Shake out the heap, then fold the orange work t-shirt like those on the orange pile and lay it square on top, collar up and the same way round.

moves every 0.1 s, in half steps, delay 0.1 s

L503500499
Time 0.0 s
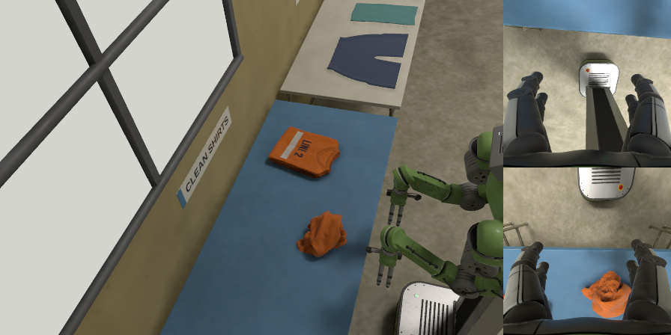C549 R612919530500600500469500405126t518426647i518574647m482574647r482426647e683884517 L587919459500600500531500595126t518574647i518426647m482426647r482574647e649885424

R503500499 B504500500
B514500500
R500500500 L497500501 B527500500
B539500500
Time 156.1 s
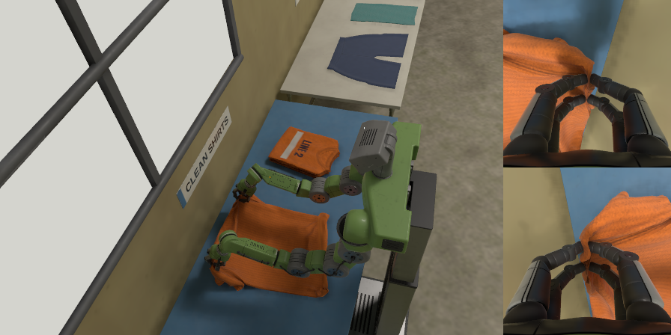C549 R426936578454588514578547460000t518490644i518505642m482508643r482492643e528897550 L397935488455588515413453514000t518509643i518494642m482491643r482507643e499894457

R474520506502500505500 L472520504501500507500
R474520506503500508500 L472520504504500506500
R476520505503500508500 L474522505502500505500
R478518506502500505500 L477520503501500507500
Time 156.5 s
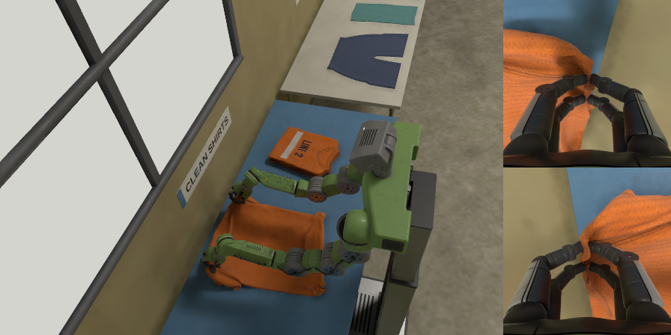C549 R420940579451586516576551461000t518490644i518505642m482508643r482492643e525895550 L390941489451586516415449513000t518509643i518494642m482491643r482507643e495893458

R488510504500500504500 L486510503
R497502501
hold
hold
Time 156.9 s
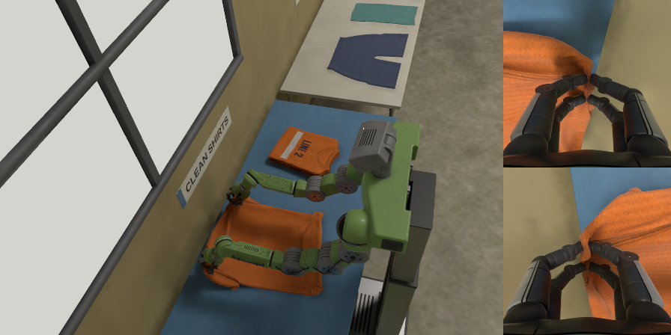C549 R417942579449585516575553461000t518490644i518505642m482508643r482492643e524895550 L388942489450585516416448513000t518509643i518494642m482491643r482507643e494893458

hold
hold
hold
hold
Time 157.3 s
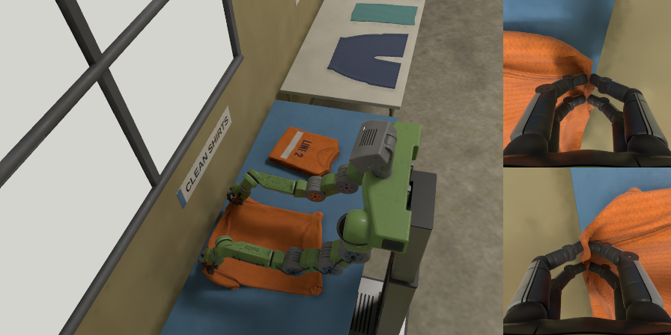C549 R417942579449585516575553461000t518490644i518505642m482508643r482492643e524895550 L388942489450585516416447513000t518509643i518494642m482491643r482507643e494893458

hold
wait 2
R502482501 L503482499
R501466503 L501466498
R501456503 L501458498
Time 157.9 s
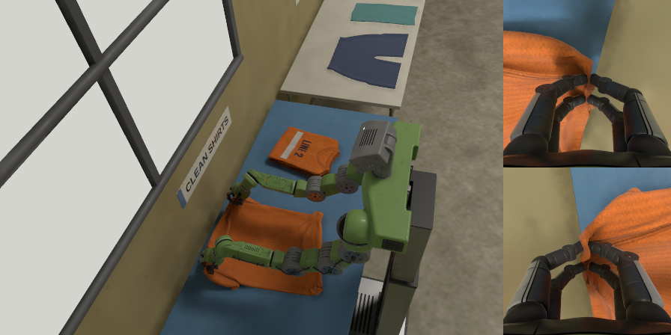C549 R417940580449585516575553461000t518490644i518505642m482508643r482492643e524894550 L388940489449585517416447513000t518509643i518494642m482491643r482507643e494892458

R504458502 L501458498
R504458502 L501456498
R501460503 L501458498
R501460503 L499460497
